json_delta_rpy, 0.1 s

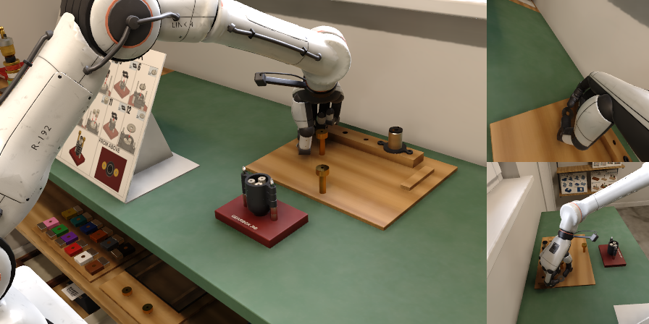R 782 61 5, -5 7 -100, 76 65 1, 12, tips 25 42 154, 25 89 156, 9 62 95, -14 58 85, -30 58 77. Base. Camera -20 -633 566, 58 65 -49, 71 -70 -8

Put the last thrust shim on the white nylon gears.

{"arm": {"position": {"x": -0.3, "y": 0.2, "z": 3.1}, "grip": 0.00, "middle": {"middle_x": 0.0, "middle_y": 0.0, "middle_z": -1.3}, "ring": {"ring_x": 0.0, "ring_y": 0.4, "ring_z": -1.3}, "little": {"little_x": -0.4, "little_y": 0.2, "little_z": -1.1}}}
